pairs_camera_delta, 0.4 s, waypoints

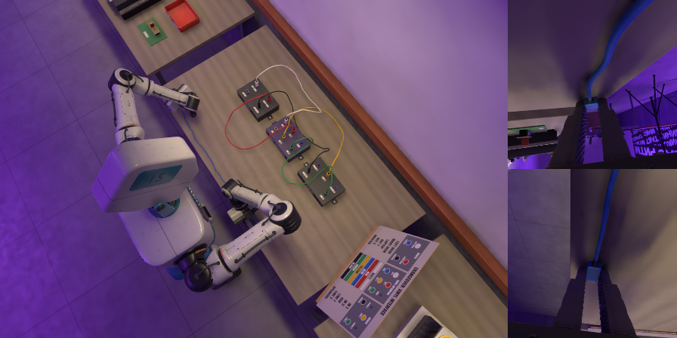R 21 265 1432, 41 73 54, 83 -55 12, 17. L -436 -375 1669, -64 -33 69, -62 76 -20, 17. Base. Camera 1459, -6 -31 -95

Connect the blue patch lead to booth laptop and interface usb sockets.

R: position x=+3 y=-81 z=-70 rotation rx=+20.1 ry=+7.4 rz=+11.0 grip=-17 | L: position x=+44 y=-22 z=-95 rotation rx=-1.4 ry=+14.5 rz=-15.8 grip=-17 | base forward=+0 left=+0 turn_left=+0.0
